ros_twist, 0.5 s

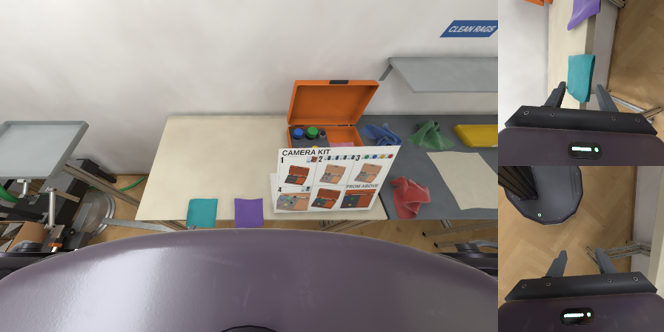R 102 -337 -9, 20 15 -97, 98 -2 20, 55. L 210 214 35, 86 -24 -45, -47 -1 -89, 58. Base. Head 0 60. Camera 117 -1 728, 50 0 -87, 0 -100 0

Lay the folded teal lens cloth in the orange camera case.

right_twist: {linear: {x: 0.000, y: 0.000, z: 0.000}, angular: {x: 0.00, y: 0.00, z: 0.00}}
right_gripper: {position: 0.055}
left_twist: {linear: {x: 0.017, y: 0.000, z: -0.060}, angular: {x: 0.01, y: -0.21, z: 0.01}}
left_gripper: {position: 0.058}
cmd_vel: {linear: {x: 0.000, y: 0.000}, angular: {z: 0.000}}
head: {pan: 0.00, tilt: 0.00}
